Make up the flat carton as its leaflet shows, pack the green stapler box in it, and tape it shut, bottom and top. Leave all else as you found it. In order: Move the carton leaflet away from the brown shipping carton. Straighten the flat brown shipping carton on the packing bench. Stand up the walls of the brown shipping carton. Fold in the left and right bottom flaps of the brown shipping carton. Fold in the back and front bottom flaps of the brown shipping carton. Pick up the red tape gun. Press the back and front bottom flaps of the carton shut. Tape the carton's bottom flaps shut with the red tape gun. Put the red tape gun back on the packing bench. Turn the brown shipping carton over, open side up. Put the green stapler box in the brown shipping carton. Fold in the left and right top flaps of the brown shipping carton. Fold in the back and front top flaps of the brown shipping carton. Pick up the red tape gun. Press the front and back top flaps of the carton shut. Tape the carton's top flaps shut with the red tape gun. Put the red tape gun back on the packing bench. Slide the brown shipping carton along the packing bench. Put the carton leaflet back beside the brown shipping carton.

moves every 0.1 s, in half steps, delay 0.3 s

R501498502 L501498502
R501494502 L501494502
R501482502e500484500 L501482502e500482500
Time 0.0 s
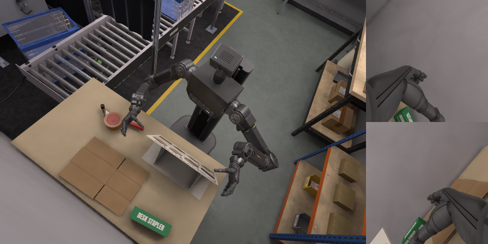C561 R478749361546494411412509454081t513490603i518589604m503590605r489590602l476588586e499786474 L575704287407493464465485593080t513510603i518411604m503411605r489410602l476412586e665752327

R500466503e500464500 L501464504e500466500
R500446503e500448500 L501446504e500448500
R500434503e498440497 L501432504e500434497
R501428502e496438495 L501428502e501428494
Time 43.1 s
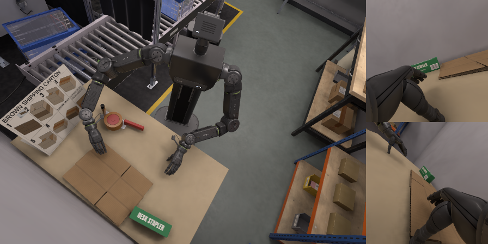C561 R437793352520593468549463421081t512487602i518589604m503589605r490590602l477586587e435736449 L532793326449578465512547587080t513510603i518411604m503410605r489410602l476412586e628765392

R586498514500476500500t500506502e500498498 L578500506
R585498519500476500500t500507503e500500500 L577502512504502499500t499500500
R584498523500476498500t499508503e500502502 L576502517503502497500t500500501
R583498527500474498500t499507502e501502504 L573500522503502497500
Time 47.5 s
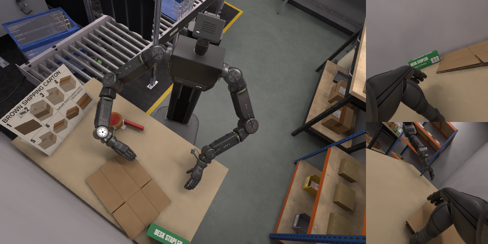C561 R471793343533592482581462456081t513492603i518589604m503589605r490590602l477587586e444742429 L556791305463590478521531593080t513511603i518411604m503410605r489410602l476412586e640745377

L445502427518498455500
L445506427515498459500
L449512432514498466500
L456518447510498473500
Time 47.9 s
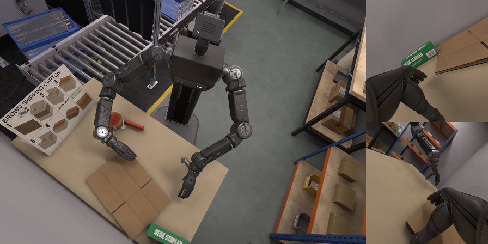C561 R471793343533592482581462456081t513492603i518589604m503589605r490590602l477587586e444742429 L548791293489599489526513596080t513511603i518411604m503410605r489410602l476412586e620736364

L467522467506498482500
L480526486502500489500
L488526501
L492522510
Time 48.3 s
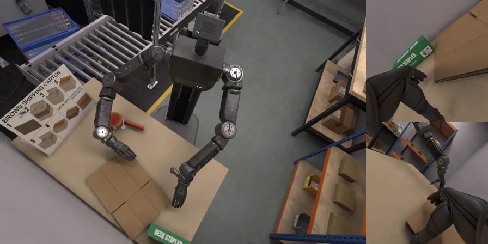C561 R471793343533592482581462456081t513492603i518589604m503589605r490590602l477587586e444742430 L541794284505600497526501596080t513511603i518411604m503410605r489410602l476412586e595731362

R506498499 L492514516
L488508519
R506498499 L488502519
L491500514
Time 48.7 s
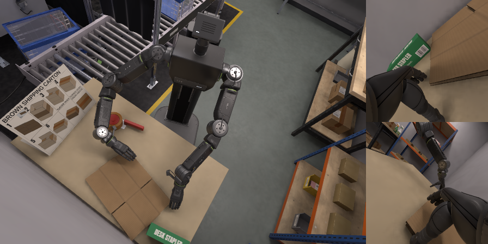C561 R471793343533592482581462456081t513492603i518589604m503589605r490590602l477587586e444742429 L539797284508600497527501596080t513511603i518411604m503410605r489410602l476412586e588732364

L493498512500500500500
hold
hold
L499498506i503503501
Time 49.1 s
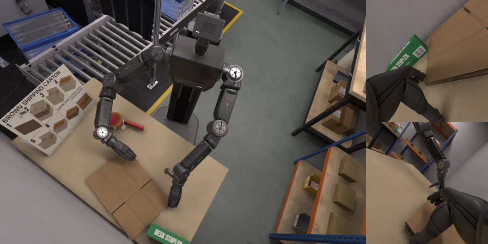C561 R472793343533593482581462456081t513491603i518589604m503589605r490590602l477587586e444742429 L537798286508600497526501597080t513511603i516409603m503410605r489410602l476412586e589733364

hold
Li504504502
Li504505502
Li504505502
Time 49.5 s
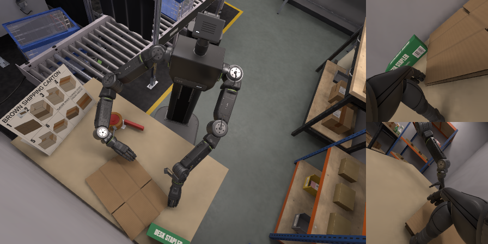C561 R472793343533593482581462456081t513491603i518589604m503589605r490590602l477587586e444742429 L536798286508600497526501597080t513511603i515408603m503410605r489410602l476412586e589733364

Li505506502
hold
Li505506502
Li505507502
hold
Li504507502
Li503508503
Li503507502
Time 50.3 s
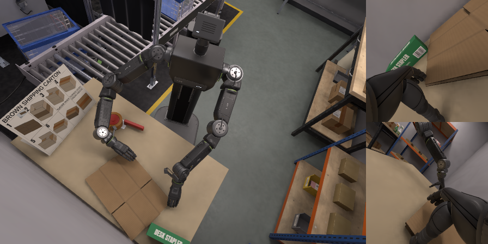C561 R472793343533593482581462456081t513491603i518589604m503589605r490590602l477587586e444742429 L536797286508600496526502597080t513511603i518410604m503410605r489410602l476412586e589732364

Li503508502
Li503509502
Li503511503
Li502513504
Li502515504
hold
Rt498503501 Li502513503
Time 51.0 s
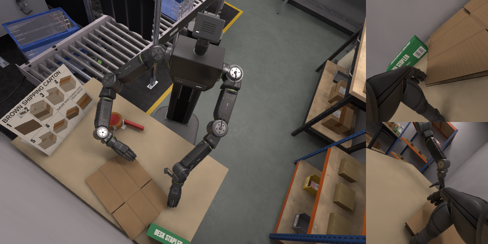C561 R472793343533593482581462456081t513491603i518589604m503589605r490590602l477587586e444742429 L536797286508600496526502597080t513511603i518411604m503410605r489410602l476412586e589732364

hold
Rt499504501
Rt499505501
hold
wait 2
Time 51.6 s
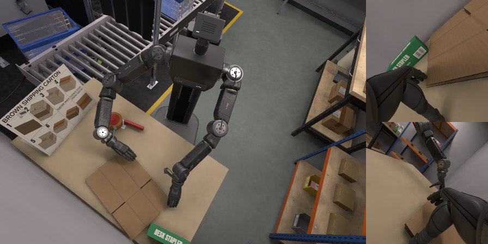C561 R472793343533593482581462456081t513490603i518589604m503589605r490590602l477587586e444742429 L536797286508600496526502597080t513511603i518413605m503410605r489410602l476412586e589732364

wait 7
Rt498504500
hold
Rt497504501
Rt497505501
hold
Rt498506501
Rt498505501
hold
hold
hold
hold
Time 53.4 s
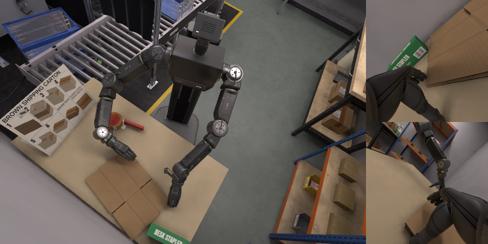C561 R472793343533593482581462456081t513490602i518589604m503589605r490590602l477587586e444742429 L536797286508600496526502597080t513511603i518413605m503410605r489410602l476412586e589732364

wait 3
L502506508
R505498503 L503506512
R506498509 L505506519
R508498517 L509506529
R512496524 L513506538
R514496532 L517506545
R512496534 L518506551
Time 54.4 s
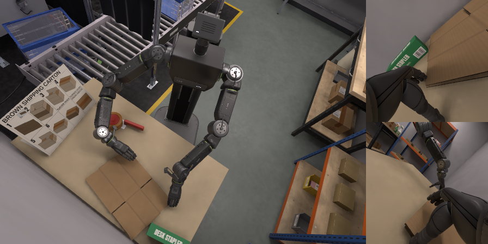C561 R472793344533593482581462456081t513490602i518589604m503589605r490590602l477587586e444742430 L537797287508600496526502597080t513511603i517413605m503410605r489410602l476412586e592733363

R513498536 L519506553504504499500e555506497
R513498536 L521506553
R513498538 L521506553
R513498538 L521504555
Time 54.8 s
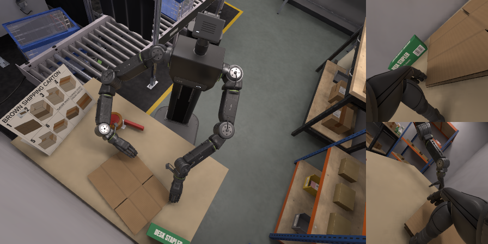C561 R473793349533593482581462456081t513490602i518589604m503589605r490590602l477587586e441741436 L539797294508600495526503597080t513511603i517413605m503410605r489410602l476412586e601735363

R513498536 L522504556504504501500
R510498535 L525506560
R510498533 L528506565
R507498531t497505501 L531506569504506499500
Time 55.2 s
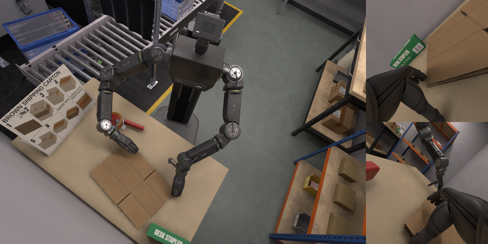C561 R474793355533593482582462456081t513489602i518589604m503589605r490590602l477587586e439740441 L542797301508600495527503596080t513511603i517414605m503410605r489410602l476412586e610736363

R507498529e491488521 L531506571
R505498530e490486519 L532506573i504511502
R507498529 L532506573506506499500
R507498529t497506501 L532506575e550500513
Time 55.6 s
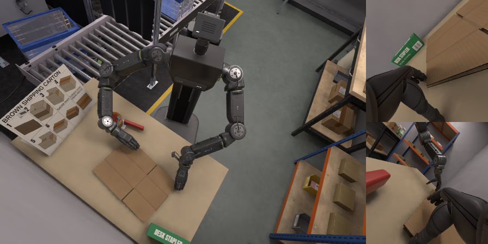C561 R475793360533593482581462456081t513488602i518589604m503589605r490590602l477587586e437739446 L547797311507600495528503596080t513511603i517414605m503410605r489410602l476412586e619737365

R508498527 L534506572
R508498525 L534506572504506499500i505510502
R509498520 L536506572
R510498516 L536506572504506499500
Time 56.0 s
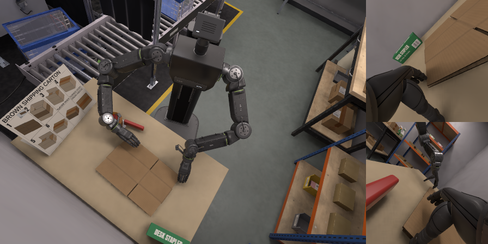C561 R475793365533593482582462456081t512488602i518589604m503589605r490590602l477587586e436736450 L552797321507600495529503596080t513511603i517415605m503410605r489410602l476412586e627738367

R511498512 L536506572
R511498510 L536506572504506499500
R512500507t499506501 L538506571e543496518
R512498507 L537506569504506499500
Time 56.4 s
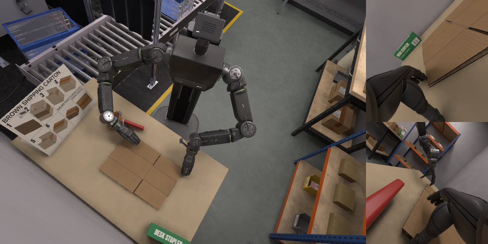C561 R476793367533593482582462456081t511488602i518589604m503589605r490590602l477587586e435735452 L557797332507600495531503595080t513511603i517416605m503410605r489410602l476412586e635739370

R512498505t500506501 L537506569506506499500i506508502
R512498505 L535506570506508499500
R511500504t501506501 L533506568
R513500501 L530504567504506499500i505510502
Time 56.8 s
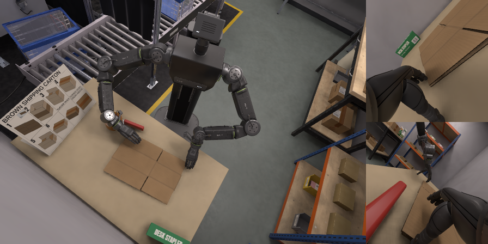C561 R476793369533593482582462456081t511488602i518589604m503589605r490590602l477587586e435735453 L563797342507600495532503595080t513511603i517417605m503410605r489410602l476412586e642738374

R512498499 L526506566i505509502
R512498497t502506501 L525506562504506499500
R512498497 L523506560
R512498497 L520504557
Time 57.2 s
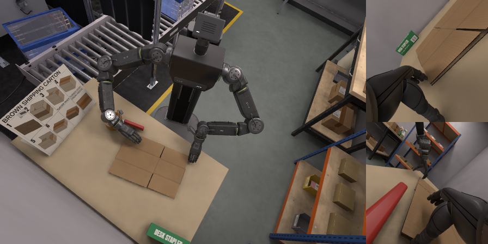C561 R477793369533593482582462456081t511488602i518589604m503589605r490590602l477587586e435735453 L568797351507600495533502594080t513511603i517418606m503410605r489410602l476412586e648739378

Rt503506502 L517504547i506505501
R510498500 L513504536i506503500e512496507
Rt504506502 L506504523i505501500
Rt504507502 L503502514502504500500
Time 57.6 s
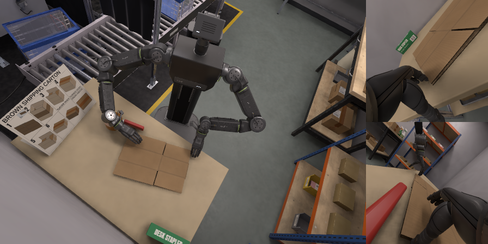C561 R478793369533593482582462456081t511488602i518589604m503589605r490590602l477587586e435735453 L572798360508600495534502594080t513511603i518422607m503410605r489410602l476412586e652739381

L500502508
hold
Rt504507501 Li503501500
hold
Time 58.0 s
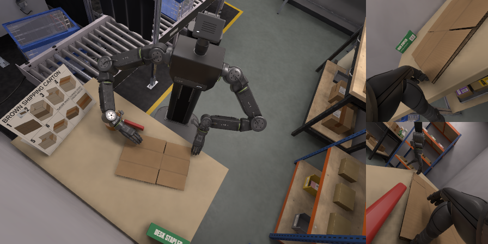C561 R478793368533593482582462456081t511487602i518589604m503589605r490590602l477587586e435735453 L573798362508600496535501594080t513511603i519421607m503410605r489410602l476412586e653739382

Li503500500
hold
R508498500 Li503499500
Rt504505502
Li503499500
Rt503506502
Rt503508502 Li503498500
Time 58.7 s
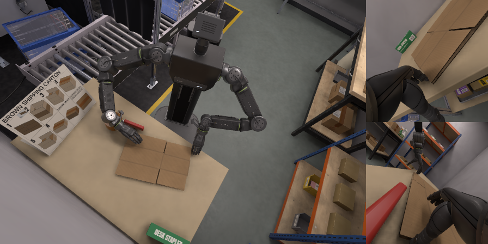C561 R478793369533593482582463456081t513488602i518589604m503589605r490590602l477587586e435735453 L573798362508600496535501594080t513511603i518421606m503410605r489410602l476412586e653739382

hold
hold
Li504497499
Rt502507501 Li504496499
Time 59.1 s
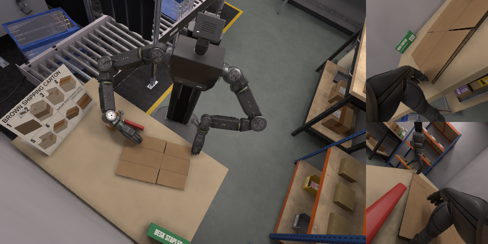C561 R478793368533593482582462456081t513487602i518589604m503589605r490590602l477587586e435735453 L573798362508600496535501594080t513511603i517421607m503410605r489410602l476412586e653739382

Rt502506501
hold
Li505497500
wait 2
Li505495499
Li506494498
hold
Rt502506502
Li506497500
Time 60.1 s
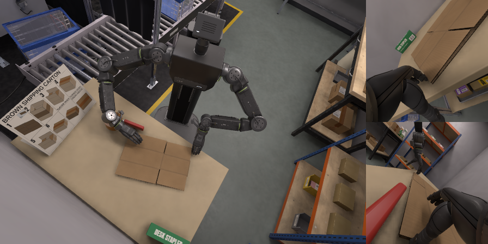C561 R478793368533593482582462456081t513488602i518589604m503589605r490590602l477587586e435735453 L573798362508600496535501594080t513511603i517419606m503410605r489410602l476412586e653739382

Li506499500
Rt502507502 Li505500500
Li505498499
Li505500500
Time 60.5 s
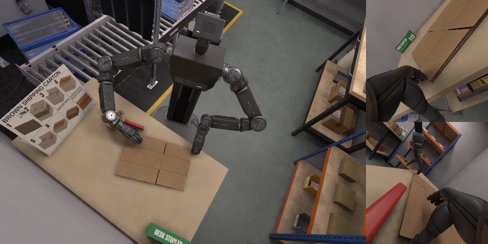C561 R478793368533593482582462456081t512486602i518589604m503589605r490590602l477587586e435735453 L573798362508600496535501594080t513511603i518416606m503410605r489410602l476412586e653739382

hold
Li504501501
hold
Li504502501
Rt503506501 Li504499500
hold
Li504498499
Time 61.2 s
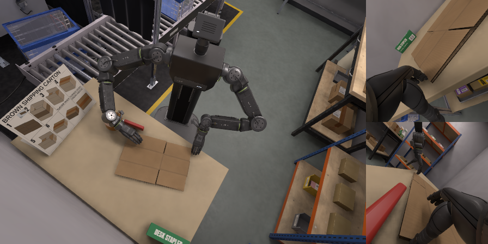C561 R478793368533593482582463456081t512487602i518589604m503589605r490590602l477587586e435735453 L573798362508600496535501594080t513511603i518418606m503410605r489410602l476412586e653739382

Li505497499
hold
Li505498500
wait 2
Li505497499
hold
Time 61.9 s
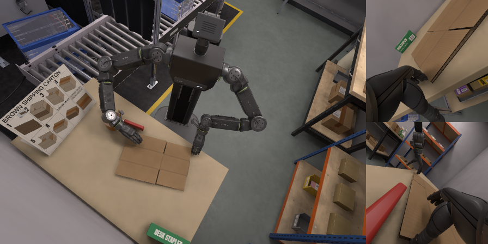C561 R478793368533593482582463456081t512488602i518589604m503589605r490590602l477587586e435735453 L573798362508600496535501594080t513511603i517418606m503410605r489410602l476412586e653739382

Li505496499
Li505497499
Rt504506502
hold
Li505499500
Rt503507502 Li504500500
Li504501501
hold
Li504501501
Rt502506501 Li505499499
hold
